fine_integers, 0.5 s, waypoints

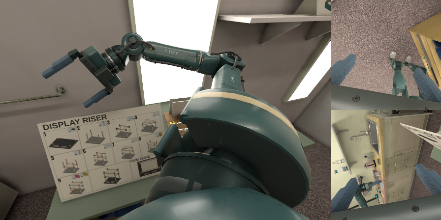R 430 -243 393, 47 79 -39, -14 -38 -92, 110. L 415 339 300, 0 0 -100, 0 -100 0, 110. Base. Head -64 38. Camera 67 -77 568, 34 -71 -62, -90 -44 0
43000,-24300,39263,-19458,4578,-4018,11000,41503,33946,29999,31405,7,-12,11000,0,0,0,-11173,6690

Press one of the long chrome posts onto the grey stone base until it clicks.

37610,-36808,36745,-25251,3878,-7703,11000,41507,33942,29981,31413,7,-6,11000,-10,-9,-1,-11170,6691
